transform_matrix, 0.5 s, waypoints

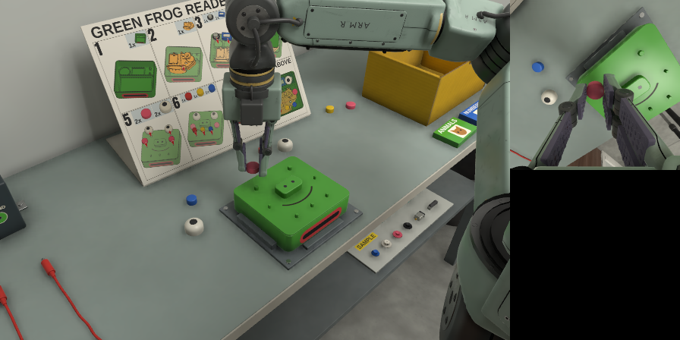R 640 31 106, 1 0 -100, -57 -82 -1, 21. Camera 162 342 555, 64 -42 -64, -56 -83 -1
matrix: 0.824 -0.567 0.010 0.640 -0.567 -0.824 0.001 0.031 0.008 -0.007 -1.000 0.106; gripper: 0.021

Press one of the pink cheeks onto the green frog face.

matrix: 0.614 -0.790 0.002 0.579 -0.790 -0.614 -0.001 0.040 0.002 -0.001 -1.000 0.086; gripper: 0.010
